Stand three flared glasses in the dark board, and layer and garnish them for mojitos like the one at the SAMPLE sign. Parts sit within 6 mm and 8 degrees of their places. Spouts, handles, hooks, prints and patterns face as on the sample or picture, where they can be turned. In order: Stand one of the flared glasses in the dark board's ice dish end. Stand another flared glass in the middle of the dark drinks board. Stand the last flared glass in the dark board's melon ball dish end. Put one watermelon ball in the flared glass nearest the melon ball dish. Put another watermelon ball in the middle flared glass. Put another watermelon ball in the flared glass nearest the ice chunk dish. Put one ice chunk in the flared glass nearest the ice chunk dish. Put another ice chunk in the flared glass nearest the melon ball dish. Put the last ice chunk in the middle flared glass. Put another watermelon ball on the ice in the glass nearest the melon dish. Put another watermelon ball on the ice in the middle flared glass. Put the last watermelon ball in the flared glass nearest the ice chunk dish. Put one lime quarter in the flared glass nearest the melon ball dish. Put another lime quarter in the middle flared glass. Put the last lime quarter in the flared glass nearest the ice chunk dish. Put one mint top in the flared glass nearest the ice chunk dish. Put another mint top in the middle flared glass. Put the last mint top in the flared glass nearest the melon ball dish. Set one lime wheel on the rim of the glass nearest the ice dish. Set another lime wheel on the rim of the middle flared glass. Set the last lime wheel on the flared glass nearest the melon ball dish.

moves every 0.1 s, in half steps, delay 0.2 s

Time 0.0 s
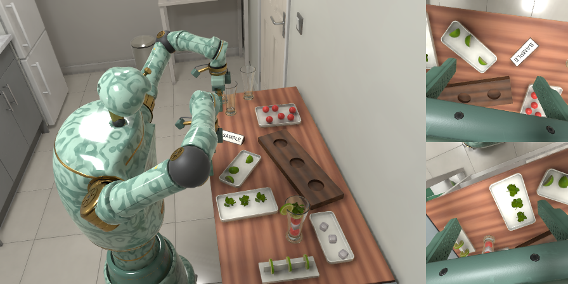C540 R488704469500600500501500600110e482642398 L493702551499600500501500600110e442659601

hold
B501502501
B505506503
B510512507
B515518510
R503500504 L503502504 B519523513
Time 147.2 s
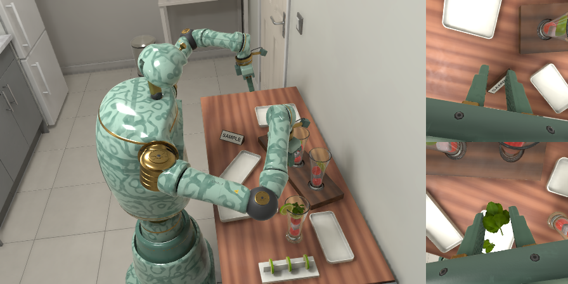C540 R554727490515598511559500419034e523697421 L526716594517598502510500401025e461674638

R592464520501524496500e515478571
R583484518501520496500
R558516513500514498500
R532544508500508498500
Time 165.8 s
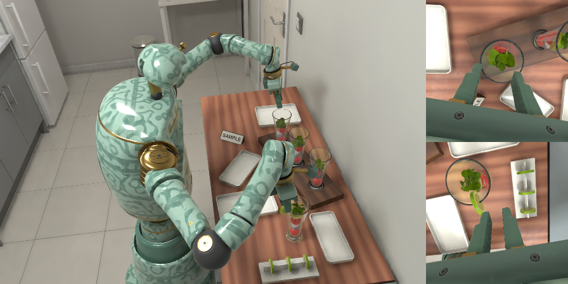C540 R543719429515599503515501401017e491690378 L552715566520598498488500401043e491671618

R502512479501538504500e495504497 L423500583501480504500
R502514479501538504500 L427508580501480504500
R502514479501538504500 L430510576501482504500
R500514480501538504500 L441512561501486504500
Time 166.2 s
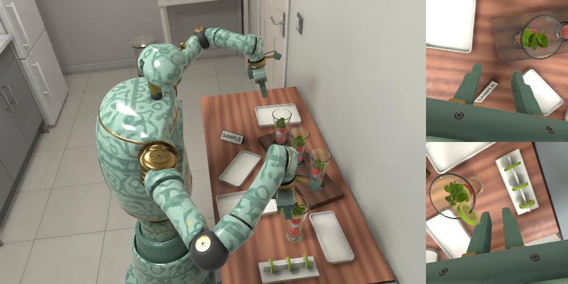C540 R544722425512599499487501401017e489690377 L537713582519598500502500400043e476670630

R500516480501538504500 L458510545
R502516481501538504500 L478506523
R503516483503538504500 L491502508500498502500
R501516484502538502500
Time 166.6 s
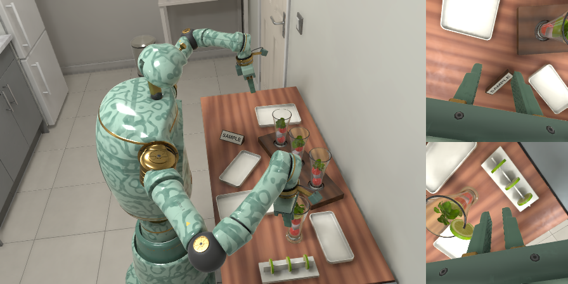C540 R544726421509600496460500409017e488690376 L526715594518598502510500401043e462673637

R501518484502538502500
R501520485503540504500
R501520485503540504500
R501518485503538504500
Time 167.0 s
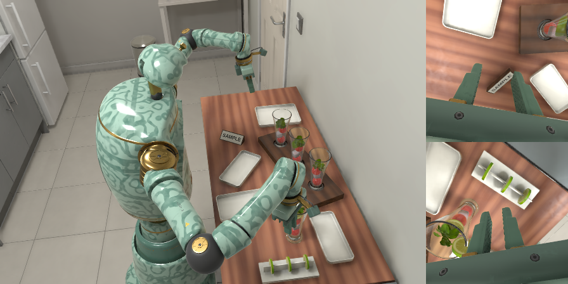C540 R544729417506600496436501423017e487690376 L525716594517598502511500401043e461674638

R500518488502538502500
R500520490502538502500
R500522492502538502500
R501524494504536501500
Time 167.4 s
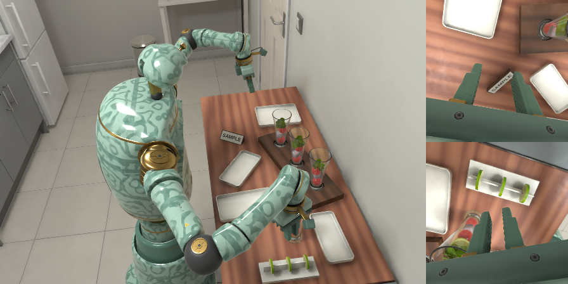C540 R545734415503600496417500445017e486691375 L526716594517598502511500401043e461674638

R499524494504536501500
R499522494504538501500
R499522496504536501500
R500526498502528502500
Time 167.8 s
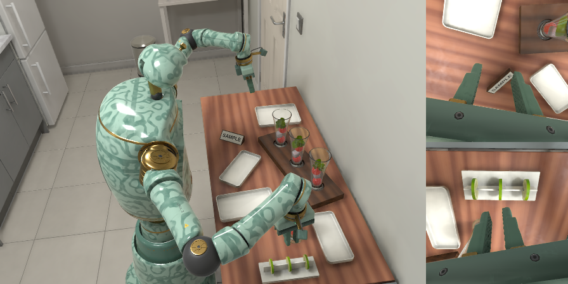C540 R545739413501600498405500470017e485692375 L526716594517598502511500401043e461674638

R500526498502520500500
R500516500502510500500
hold
R498498500500500500500
